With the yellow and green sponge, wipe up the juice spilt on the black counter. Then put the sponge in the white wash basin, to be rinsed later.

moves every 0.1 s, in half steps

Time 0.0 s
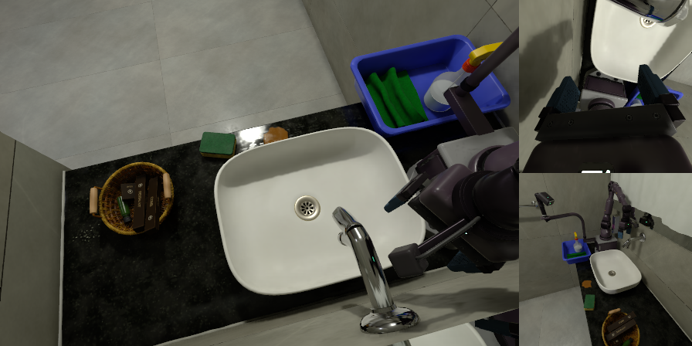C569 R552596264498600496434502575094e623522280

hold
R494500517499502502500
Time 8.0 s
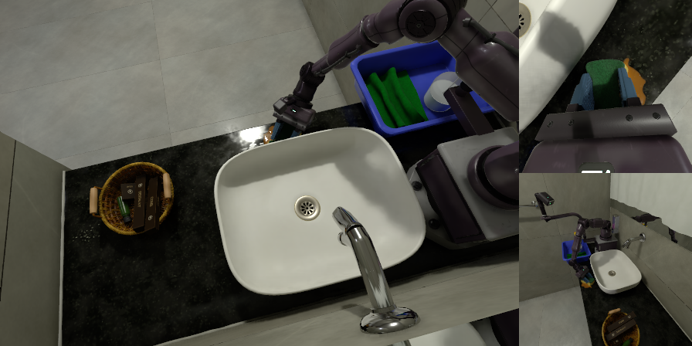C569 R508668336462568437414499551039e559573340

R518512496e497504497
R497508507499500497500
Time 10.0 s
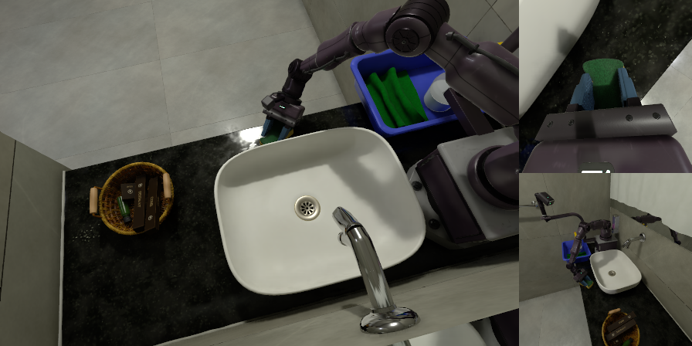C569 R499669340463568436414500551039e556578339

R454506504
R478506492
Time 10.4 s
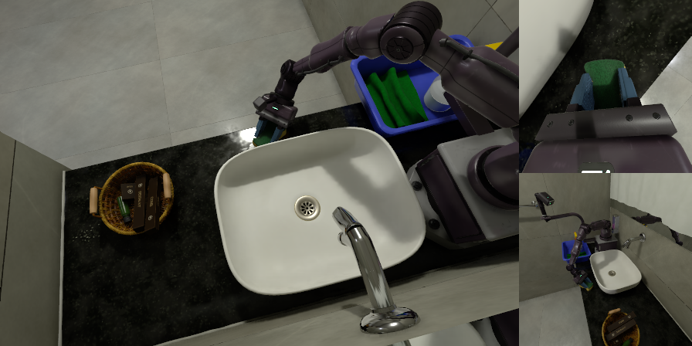C569 R496669338462568437414500551039e554581338

R550506476
R562506478
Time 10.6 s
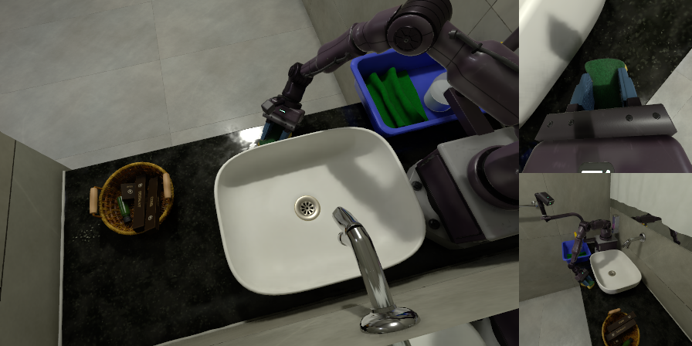C569 R502669336462568437414499551039e556577339

R561506484
R546506496
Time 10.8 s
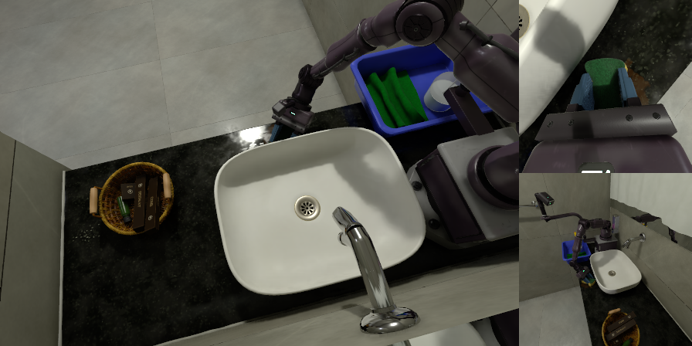C569 R508669335462568437414499551039e558573340

R524506505
R496506516
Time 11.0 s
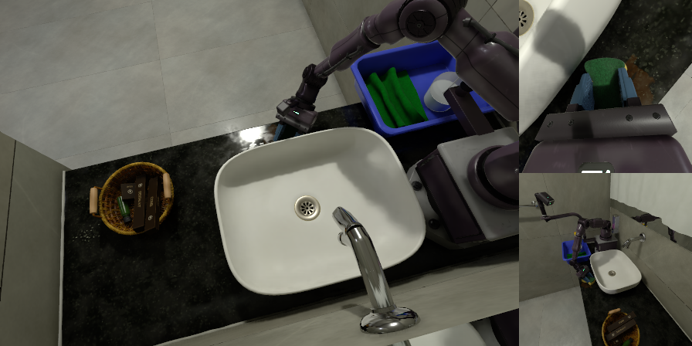C569 R509669336462567437414499551039e559572340

R477506521
R479506516
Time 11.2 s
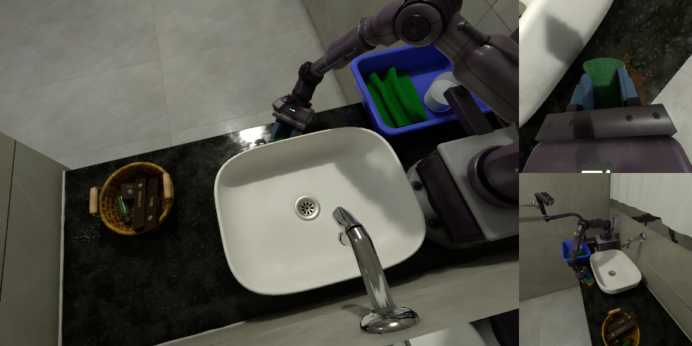C569 R506669338462567436414500551039e558574340

hold
hold
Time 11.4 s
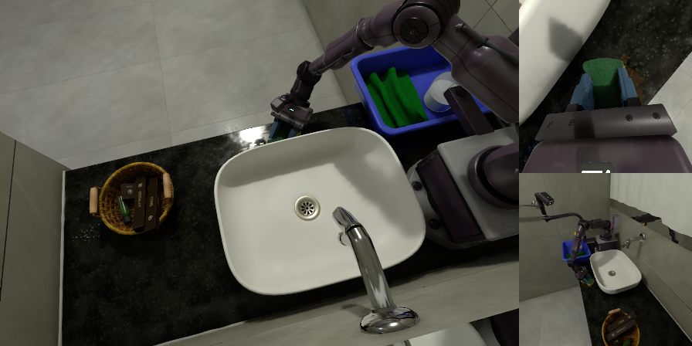C569 R506669338463567436414500551039e558575340

hold
R491482518
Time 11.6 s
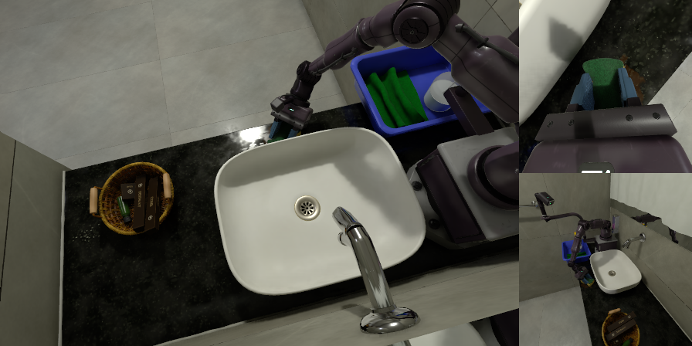C569 R506669338463567436414500551039e558575340

R483456534
R478428537500504500500
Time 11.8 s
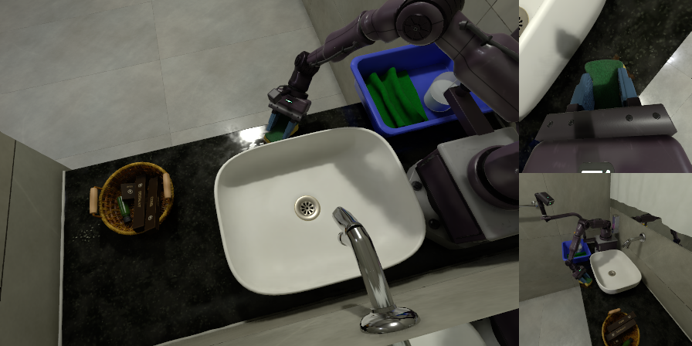C569 R504663342462568437414500551039e558574340

R481412527500506500500
R484400513500508500500
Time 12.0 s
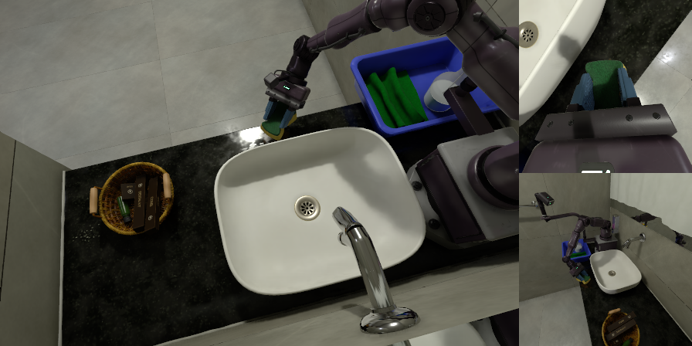C569 R502653345461568438416500554039e560568339

R489400496500512500500
R491410467500512500500
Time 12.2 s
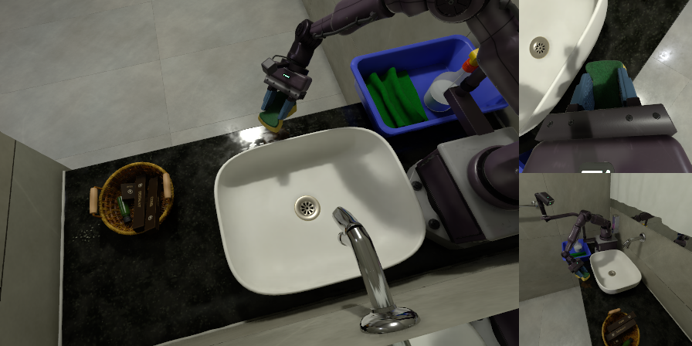C569 R501642344458568440418500558039e562561336

R494426440500512500500
R497452418500512500500
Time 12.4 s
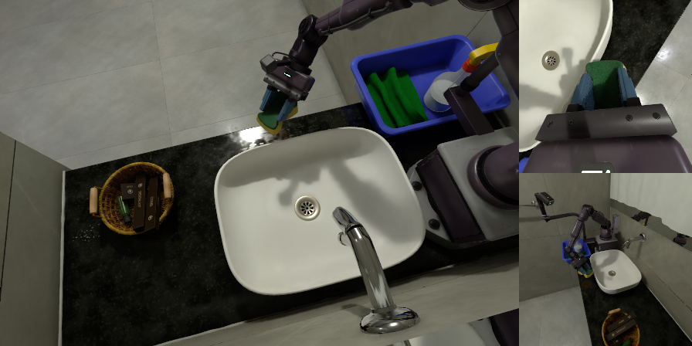C569 R500635336455568442421500561039e564552331

R499476406500512500500
R502492398500512500500
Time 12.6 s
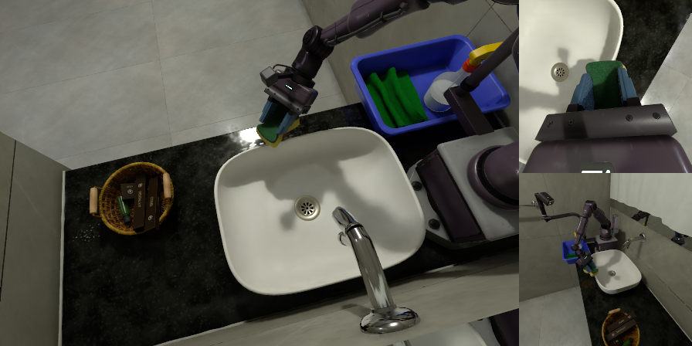C569 R500634326452568444424500565039e566546326

R502498396500510500500
R502500396500508500500
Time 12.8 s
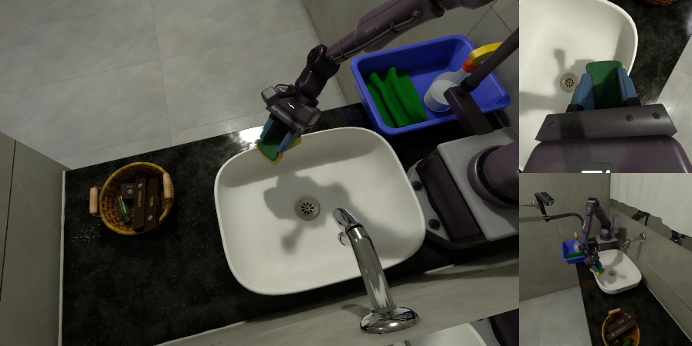C569 R501634315450568446426500568039e568543322

R502504396500508500500
R503516401498510499500
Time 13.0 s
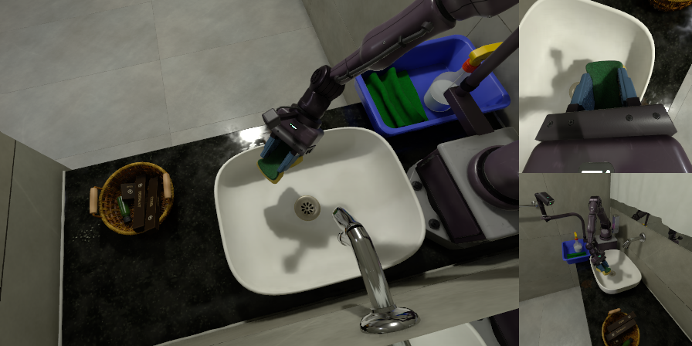C569 R501634304448568448429500570039e568540318

R503530407498512499500e485502471
R501554423500512500500
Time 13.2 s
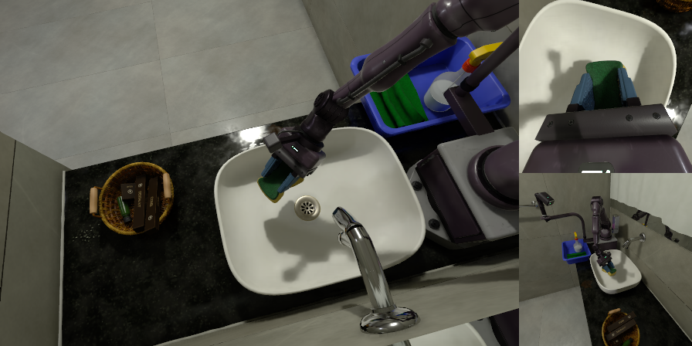C569 R501638294446568450432500573039e567540315

R500576442500508500500
R499590468500508500500
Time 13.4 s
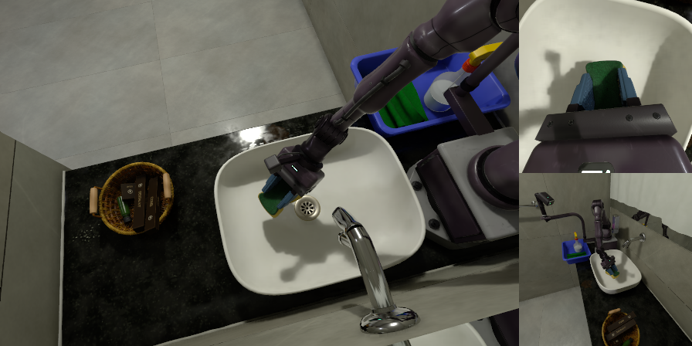C569 R501647289445568451434500575039e562545314

R497588484500506500500
R498572495500506500500
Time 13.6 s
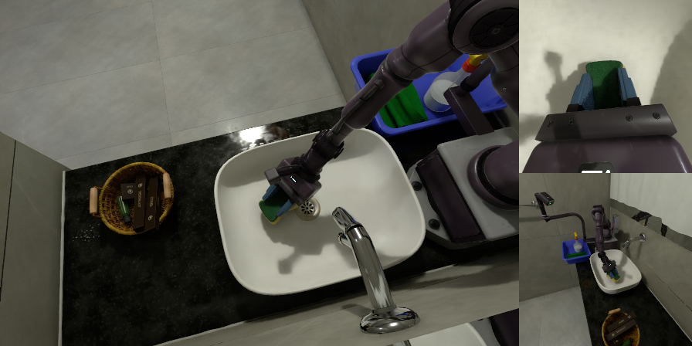C569 R501656287444568453436500577039e556552314

R499552497
R501528498
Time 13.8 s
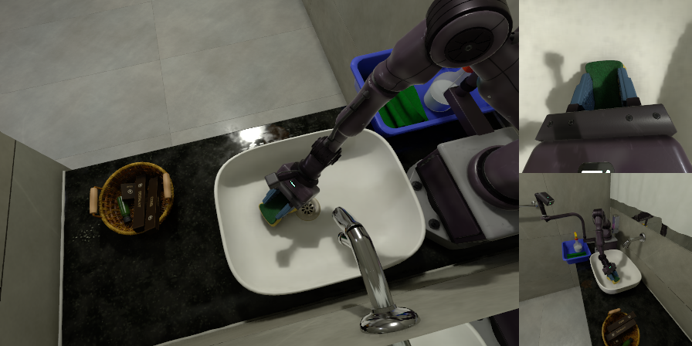C569 R501661287443568453437500577039e553556314

hold
R500502500
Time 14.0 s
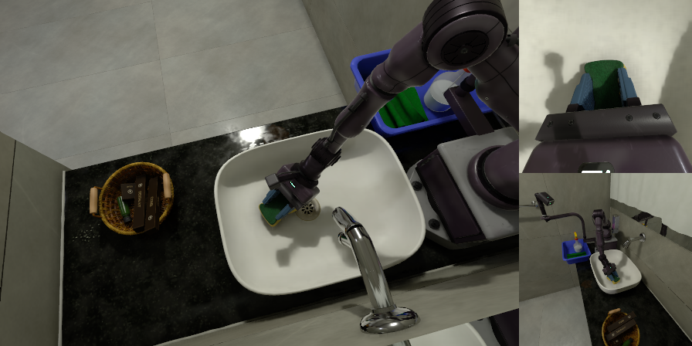C569 R501661287443568453437500577039e552557314

hold
R500502500500500500540
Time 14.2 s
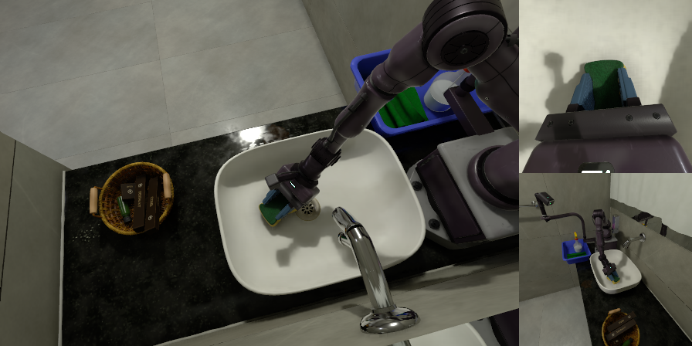C569 R501661287443568453437500577039e552557314

hold
hold
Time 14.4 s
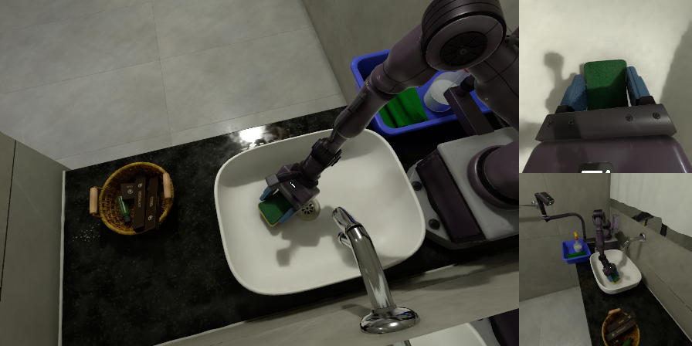C569 R501662287443568453437500577072e552557314

hold
hold
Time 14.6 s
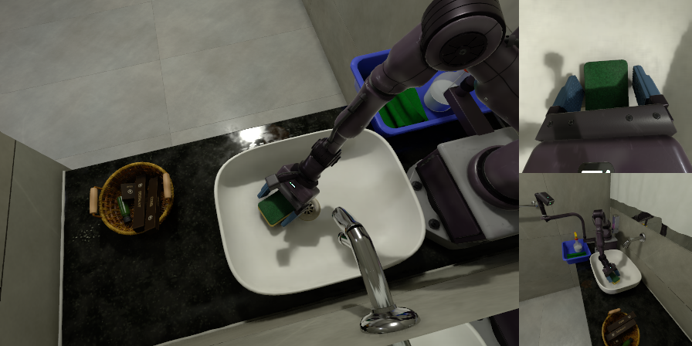C569 R501662287443568453437500577079e552557314

hold
R499494502500502500503
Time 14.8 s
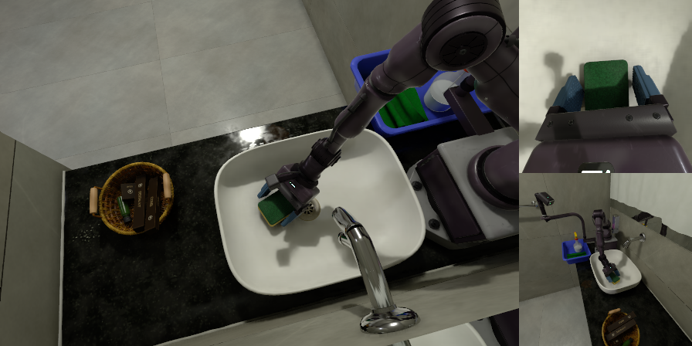C569 R501662287443568453437500577082e552557314

R504478506
R509456510500500500504
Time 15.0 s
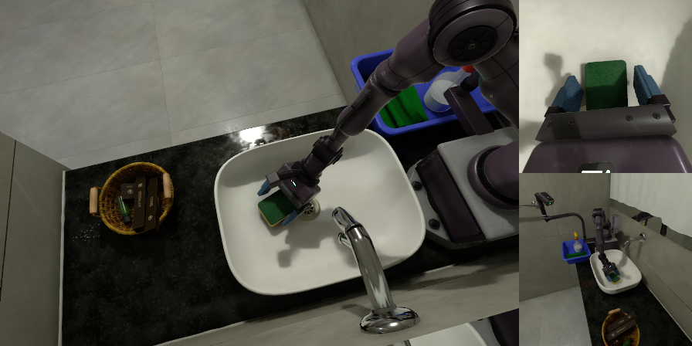C569 R501659288443568454437500578086e553556314

R513438516
R513426522500500500503
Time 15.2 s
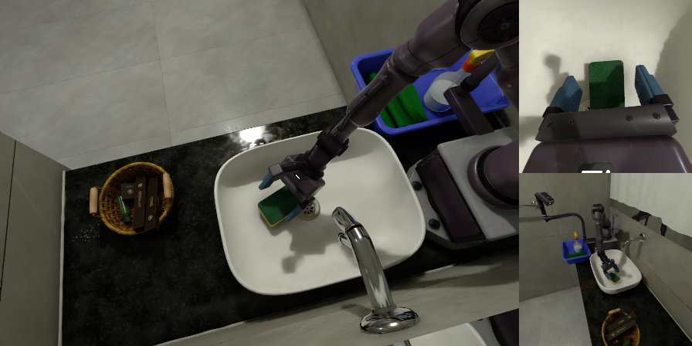C569 R503651290443568454437500578089e557550314

R509422529
R505424534500500500503
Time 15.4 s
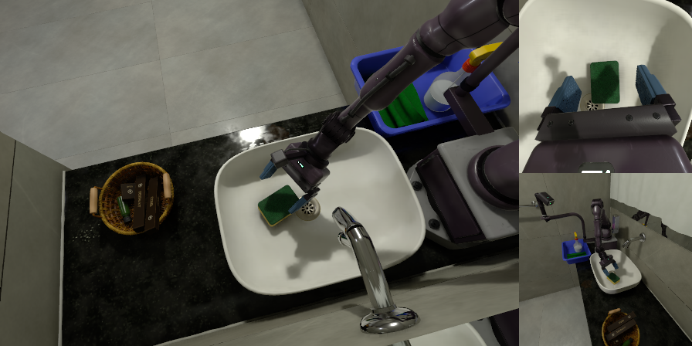C569 R504643293443568454437500578092e563544315

R501426537
R501428537
